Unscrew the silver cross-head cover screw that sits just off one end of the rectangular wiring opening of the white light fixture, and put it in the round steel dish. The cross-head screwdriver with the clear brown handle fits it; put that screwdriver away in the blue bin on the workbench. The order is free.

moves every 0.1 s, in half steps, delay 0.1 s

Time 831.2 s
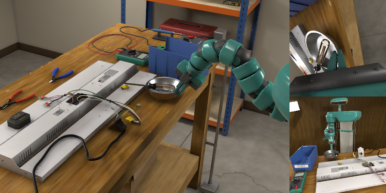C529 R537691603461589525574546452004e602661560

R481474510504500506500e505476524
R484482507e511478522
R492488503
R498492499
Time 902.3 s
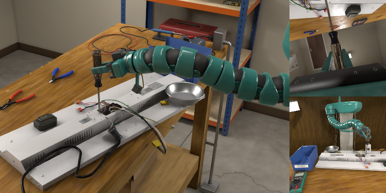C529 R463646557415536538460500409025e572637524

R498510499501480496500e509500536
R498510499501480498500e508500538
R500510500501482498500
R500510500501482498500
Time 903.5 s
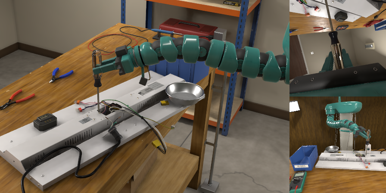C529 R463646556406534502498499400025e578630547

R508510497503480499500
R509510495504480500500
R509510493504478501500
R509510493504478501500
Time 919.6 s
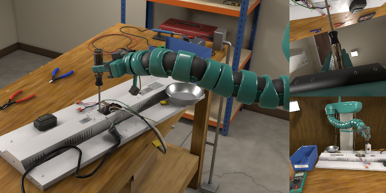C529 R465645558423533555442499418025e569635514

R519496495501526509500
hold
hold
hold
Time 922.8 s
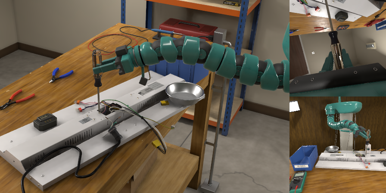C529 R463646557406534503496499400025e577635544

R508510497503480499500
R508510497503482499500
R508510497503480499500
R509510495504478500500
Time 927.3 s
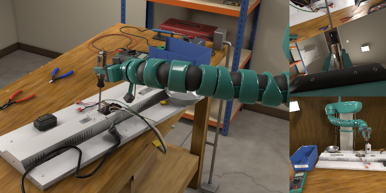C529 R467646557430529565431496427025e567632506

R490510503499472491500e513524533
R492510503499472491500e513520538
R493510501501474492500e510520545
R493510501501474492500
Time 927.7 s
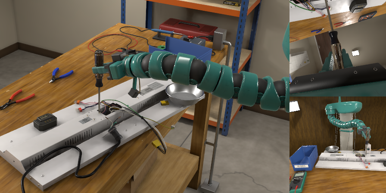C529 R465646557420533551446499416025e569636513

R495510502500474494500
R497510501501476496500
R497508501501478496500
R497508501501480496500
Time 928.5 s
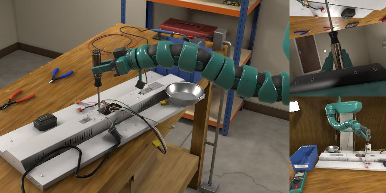C529 R463646557410536524474499403025e573638531

R501510498501482498500
R501510498501482498500
R501510496503482499500
R503510497503482499500
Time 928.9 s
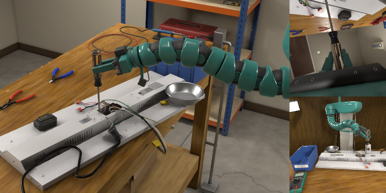C529 R463646557407536512487499401025e575637538

R503510497503482499500
R505510498501482498500
R506510496503480499500
R506510496503480499500
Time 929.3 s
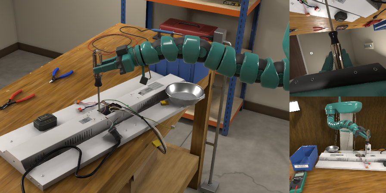C529 R463646557406534501499499400025e578634545

R508510497503482499500
R508510497503480499500
R509510493504478500500
R509510493504478500500
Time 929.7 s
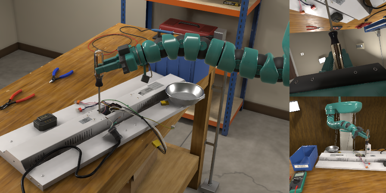C529 R464646556406531487513500401025e579633552

R511510494506476502500
R514510493506474502500
R514512493506476502500
R510510496506482502500
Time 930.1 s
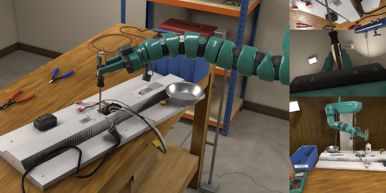C529 R467646555408527472530503405025e579633557

R506510496504490500500
hold
hold
hold
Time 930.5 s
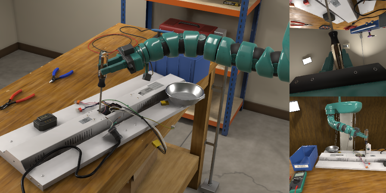C529 R468646555409526467535505407025e579631559

R506508500
R508504501
R507496503
R502490501502502494500
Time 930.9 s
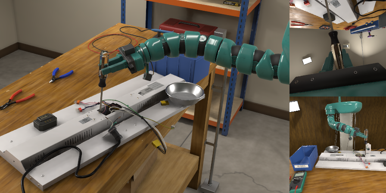C529 R468646555409526467536505407025e580633559

R491488501499516493500
R481494499496532490500
R479498498496542490500
R484496502497548492500
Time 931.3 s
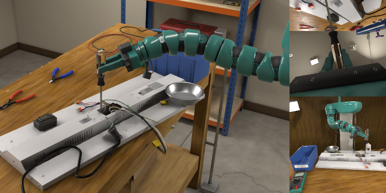C529 R466645556407532480521502402025e579632555

R488496504499550493500
R491500505500554496500
R496496505501560498500e477510396
R503498503502562501500
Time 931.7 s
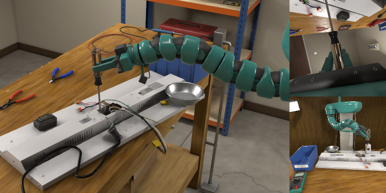C529 R463645557408537514485500401025e575637539

R511494500502560505500e477496398
R518494499503560510500e479492403
R520494497502558512500e476472404
R523498496502552512500e476458415
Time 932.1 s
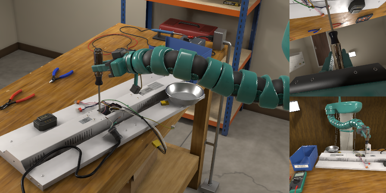C529 R465645558421533551446499416025e570637518

R524496495500542511500
R517496494501524509500
R510496497
hold
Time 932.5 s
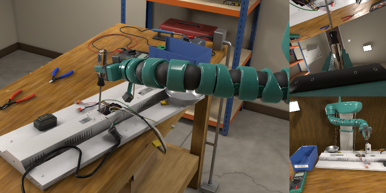C529 R468645557433527569427495432025e566629505

hold
hold
R503500497
R503504497
R503510497
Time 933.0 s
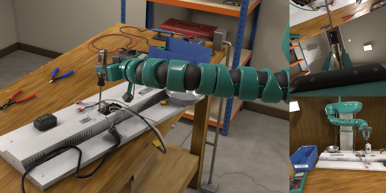C529 R468645557433528569427495432025e566629505

R503512499
R500510500499494497500
R496510500500488496500
R493510501499482491500
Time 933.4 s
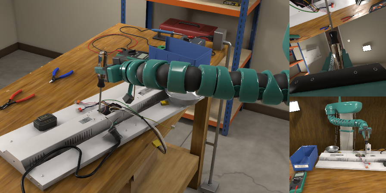C529 R468646557431528567429495430025e566630506

R490510503499476491500
R490510503499474491500
R490510503501472492500
R492510503501472492500
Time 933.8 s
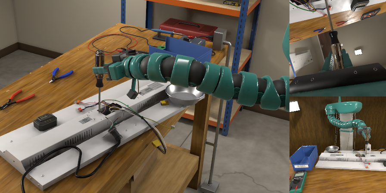C529 R465646557423532555442498419025e569635512

R495510502500474494500
R495510502502476494500
R495510502502476494500
R497508501500478496500
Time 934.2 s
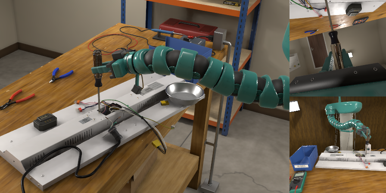C529 R464646557415535540458500409025e571638522

R499508502500480496500
R500510500501480496500e508504533
R500510500501480496500
R501510498501482498500
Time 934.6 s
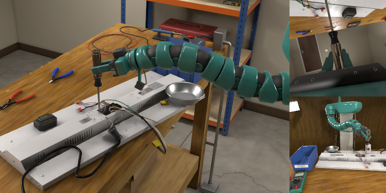C529 R463646557411536526472500404025e573638530

R502510501501482498500
R503510499501482498500
R503510499503482497500
R501510496503482497500
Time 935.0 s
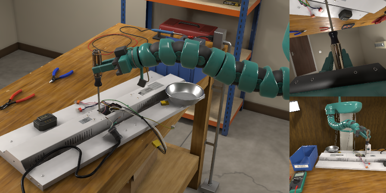C529 R463646557408535515484499401025e575637537

R503508499501482498500
R503508497501482498500
R505510498503482499500
R506510496503482499500
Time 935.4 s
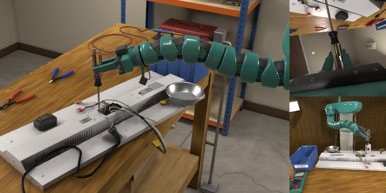C529 R463646557406534503496499400025e578633545

R508510497503482499500
R508510497503480499500
R509510495503480499500
R509510495504478500500
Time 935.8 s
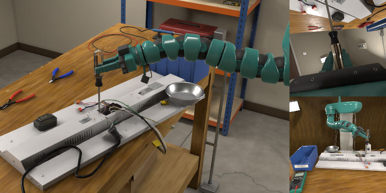C529 R464646557406531491509499400025e579633551

R510510491506476500500
R511510494506476502500
R514510493506476502500
R513512494506478502500
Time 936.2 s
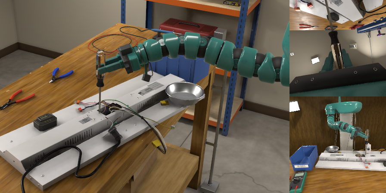C529 R466646556407528476525502403025e579634555

R510510496504482501500
R506510496504488500500
hold
hold
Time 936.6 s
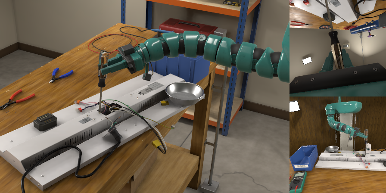C529 R468646555409525467536505407025e579631559

hold
R504506501
R507504503
R508496501
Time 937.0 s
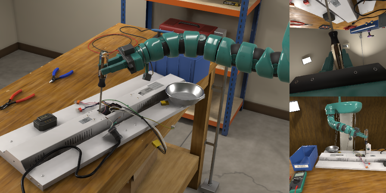C529 R468646555409526466536505407025e579631559

R503490499501504496500
R491490501499516493500
R481494499496532490500
R479494498496542490500
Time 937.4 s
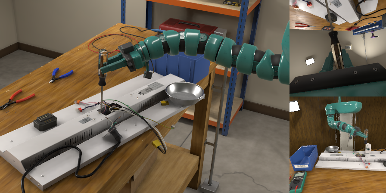C529 R467645556408530473529503404025e579632558

R484494502497546492500
R487496506499550493500
R491502505498554495500
R498498506501558498500
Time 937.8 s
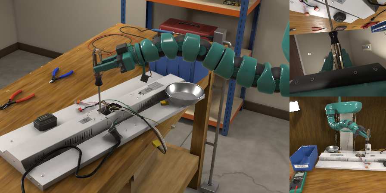C529 R463645557407536504496500400025e576636544

R503498503502562501500e477502398
R511496500502562505500
R517494500501560509500e478490400
R520494497503558510500e476472400
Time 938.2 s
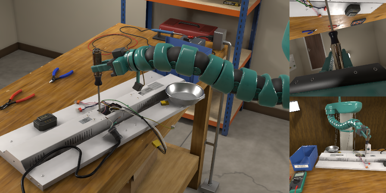C529 R464645557416535541456500410025e571637524

R523496496502552512500e477460413
R526496495502544512500e481454434
R519496497501526509500
R510494497500510504500
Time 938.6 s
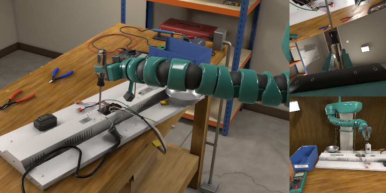C529 R467645557432528568429496430025e567631507

hold
hold
R503496499
hold
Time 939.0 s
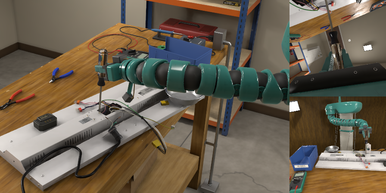C529 R468645557433527569427495432025e566629505

hold
R503500497
R503504497
R503510499
R503512499
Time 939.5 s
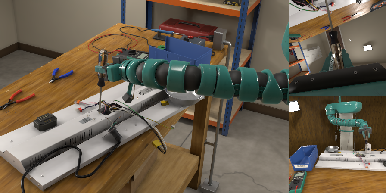C529 R468645557433527569427495432025e566630505

R500510500501494498500
R496510500500488496500
R492510503499482491500
R490510503499476491500
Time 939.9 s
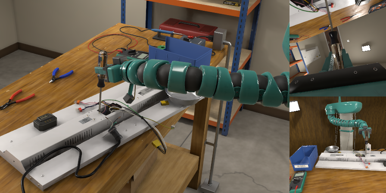C529 R467646557431528566430496429025e567632506

R490510503499474491500
R490510503501472492500
R492510503501472492500
R494510504500474494500
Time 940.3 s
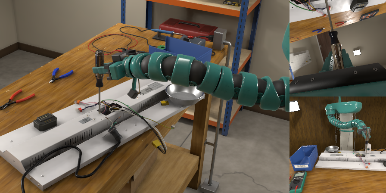C529 R465646557421532553444499417025e569637514

R495510502502476494500
R495510502502476494500
R497510501500478496500
R499510502500480496500
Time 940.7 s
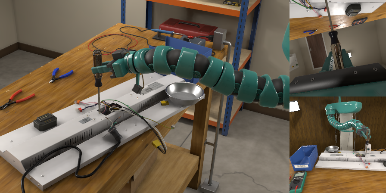C529 R464646557414535538460500408025e572638524

R500510500501480496500e507502535
R500510500501480496500
R501510498501482498500
R500510500501482498500
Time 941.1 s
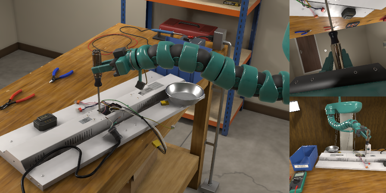C529 R463646557410536525473499404025e574638532

R501510498501482498500
R501510498503482499500
R503508497503482499500
R503508497501482496500
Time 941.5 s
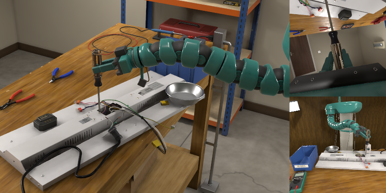C529 R463646557407535513485499401025e576636539

R503508497501482496500
R505510498503482499500
R508510497503482499500
R508510497503482499500
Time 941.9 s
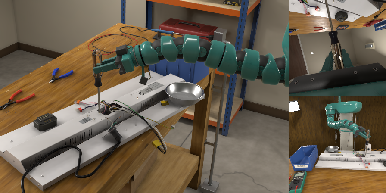C529 R463646557406533502498499400025e578632547

R506510496503480499500
R506510496503480499500
R509510495504480500500
R511510494504478501500
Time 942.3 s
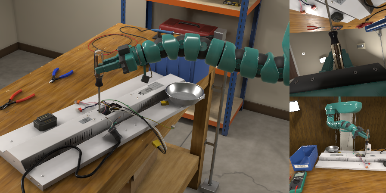C529 R464646556406531489511500401025e579633552

R511510494506476502500
R511510494506474502500
R511512494506476502500
R510510496506482502500
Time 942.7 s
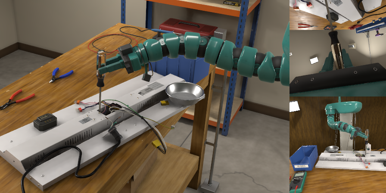C529 R466646555407527474528503404025e579633557

R506510496504490500500
hold
hold
hold
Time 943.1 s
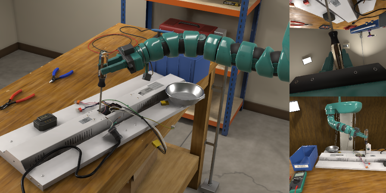C529 R468646555409525467536504407025e579631559

R503508499
hold
hold
hold
